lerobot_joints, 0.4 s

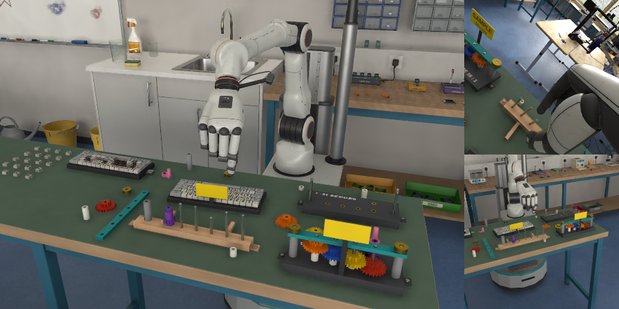R joints 14 4 92 5 60 -52, 650 -64 1045, 2 0 -100, 97 23 2, 24, tips 22 31 177, 22 90 178, 9 61 105, -14 57 94, -31 56 85. Torso joints 361. Base. Camera 1560 249 1513, -86 -30 -41, -32 95 0
{"j1.pos": 14.2, "j2.pos": 3.5, "j3.pos": 91.7, "j4.pos": 4.9, "j5.pos": 60.3, "j6.pos": -52.0, "grip.pos": 17, "thumb_x.pos": 21.6, "thumb_y.pos": 30.8, "thumb_z.pos": 176.7, "index_x.pos": 21.8, "index_y.pos": 90.3, "index_z.pos": 178.2, "middle_x.pos": 9.3, "middle_y.pos": 61.5, "middle_z.pos": 105.2, "ring_x.pos": -14.3, "ring_y.pos": 57.0, "ring_z.pos": 94.4, "little_x.pos": -30.6, "little_y.pos": 55.7, "little_z.pos": 85.1, "t1.pos": 361.4, "forward.pos": 0.0, "left.pos": 0.0, "turn_left.pos": 0.0}

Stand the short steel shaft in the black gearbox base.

{"j1.pos": 16.2, "j2.pos": 11.1, "j3.pos": 88.2, "j4.pos": 12.0, "j5.pos": 57.8, "j6.pos": -61.6, "grip.pos": 3, "thumb_x.pos": 21.8, "thumb_y.pos": 47.4, "thumb_z.pos": 175.8, "index_x.pos": 22.8, "index_y.pos": 80.8, "index_z.pos": 176.7, "middle_x.pos": 9.2, "middle_y.pos": 61.5, "middle_z.pos": 104.7, "ring_x.pos": -14.4, "ring_y.pos": 57.0, "ring_z.pos": 94.1, "little_x.pos": -30.0, "little_y.pos": 55.8, "little_z.pos": 84.1, "t1.pos": 361.4, "forward.pos": -0.1, "left.pos": -0.2, "turn_left.pos": 0.0}
